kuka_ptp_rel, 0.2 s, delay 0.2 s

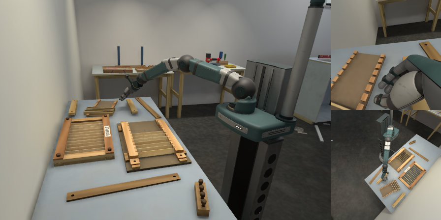R joints 61 70 49 17 75, 489 -702 90, 72 -10 -69, -41 -86 -30, 13, tips 16 33 125, 22 60 126, 4 62 126. Torso joints 681. Base. Camera 874 774 617, -42 -83 -37, -90 43 5

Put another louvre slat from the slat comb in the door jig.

PTP_REL {A1 0.05, A2 0.19, A3 -0.34, A4 0.14, A5 -0.15}
GRIP(13.1)
